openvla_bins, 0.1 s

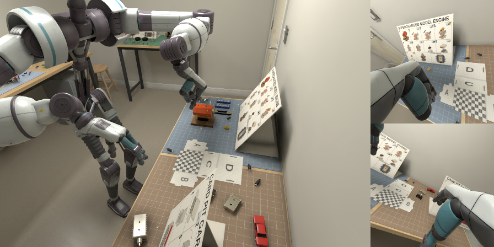R -207 114 760, 29 81 51, 87 0 -49, 119, tips 21 -14 152, 30 130 154, 6 130 154. L 25 -79 945, -19 90 39, -87 3 -49, 0, tips 30 -54 100, 26 -60 154, 8 -55 93. Base. Camera 702, -4 -81 -58

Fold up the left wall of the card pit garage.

136 130 148 124 128 123 255 128 128 128 128 128 128 128 128 128 126 142 140 126 110 122 0 128 128 128 128 128 128 128 128 128 128 128 128
